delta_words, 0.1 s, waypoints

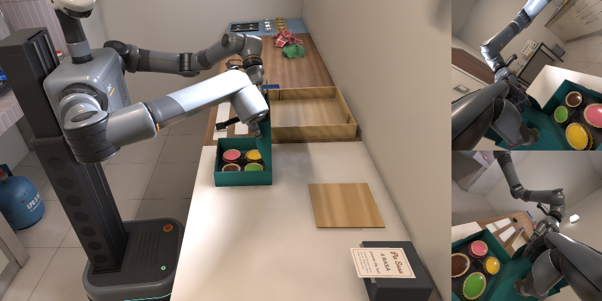R 54 518 854, 25 92 29, -6 -28 96, 44, tips 17 16 123, 26 77 125, 6 77 125, -15 78 121. L 59 514 963, 21 93 -32, 18 28 94, 44, tips 17 -16 123, 26 -77 125, 6 -77 124, -15 -78 121. Base. Camera 712, -5 57 82, 100 8 0

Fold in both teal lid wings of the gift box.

R left 6 up 3 near 38 tipaway 0 close 3t500503500i500500500r500499499 L up 3 away 40 tipaway 0 close 2t501497500i500500500m500500500r500501500 B500500499
